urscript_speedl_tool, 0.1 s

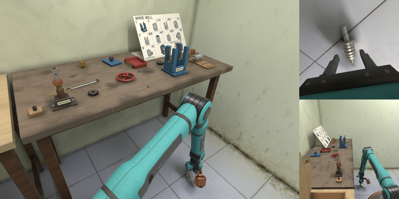R 366 1184 792, 1 100 0, 99 -1 16, 64. Base. Camera 1257, 2 55 83, 100 -4 0

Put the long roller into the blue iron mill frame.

speedl(in_tool([0.000, 0.000, 0.045, 0.00, 0.04, 0.00]), a=5)
rq_move(108)
set_base([0.000, 0.000, 0.00])
